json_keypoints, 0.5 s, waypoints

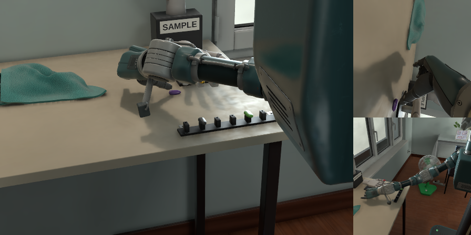R 716 181 35, 71 -38 -60, 54 83 11, 70, tips 15 -12 123, 16 102 125, 7 43 74, -9 40 67, -21 38 60. Base. Camera -444 301 534, 88 -15 -46, -17 -98 -2
{"arm": {"points": [631.7, 226.8, 106.6, 692.2, 144.0, 29.8, 740.6, 218.9, 39.5], "thumb": [15.0, -12.2, 123.0], "index": [15.7, 101.6, 125.1], "middle": [6.6, 43.5, 74.5], "ring": [-9.4, 39.6, 66.5], "little": [-21.0, 38.5, 60.0]}, "base": [0.0, 0.0, 0.000]}

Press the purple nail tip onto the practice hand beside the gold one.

{"arm": {"points": [640.7, 202.1, 101.3, 701.8, 119.8, 24.5, 749.6, 195.2, 34.1], "thumb": [15.1, -11.5, 123.1], "index": [15.2, 105.0, 123.9], "middle": [6.6, 43.6, 74.5], "ring": [-9.4, 39.8, 66.5], "little": [-20.8, 38.6, 60.0]}, "base": [0.0, -0.1, 0.000]}
